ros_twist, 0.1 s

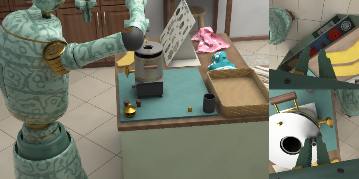R 489 -148 272, 0 2 -100, -94 35 1, 11. L 402 330 257, -1 0 -100, 95 32 -1, 19. Base. Camera -177 -1683 1024, 33 79 -51, 91 -41 -4

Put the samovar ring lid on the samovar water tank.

right_twist: {linear: {x: 0.006, y: 0.001, z: -0.024}, angular: {x: 0.00, y: 0.00, z: 0.00}}
right_gripper: {position: 0.000}
left_twist: {linear: {x: 0.000, y: 0.000, z: 0.000}, angular: {x: 0.00, y: 0.00, z: 0.00}}
left_gripper: {position: 0.019}
cmd_vel: {linear: {x: 0.000, y: 0.000}, angular: {z: 0.00}}
